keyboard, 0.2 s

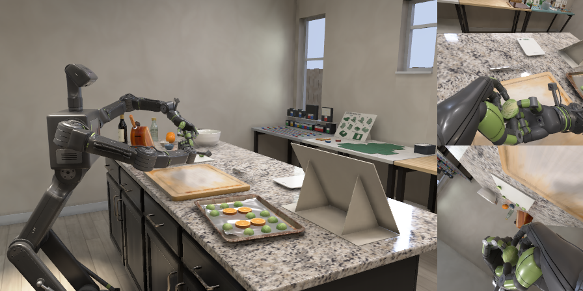R -162 314 1987, -8 -71 70, -17 70 69, 21, tips 16 21 106, 17 70 107, 6 44 66, -10 41 59, -21 41 53. L -161 328 1975, 8 71 -70, -91 -24 -34, 24, tips 17 -19 107, 18 -71 108, 7 -44 67, -9 -41 60, -21 -40 54. Base. Camera 534, 0 18 98, 100 0 0

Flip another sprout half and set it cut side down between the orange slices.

R> x2 index 0 1 0 little 0 -1 1 L> z6 thumb 0 -1 -1 index -1 -2 0 middle 0 0 4 ring 0 0 4 little 0 0 1
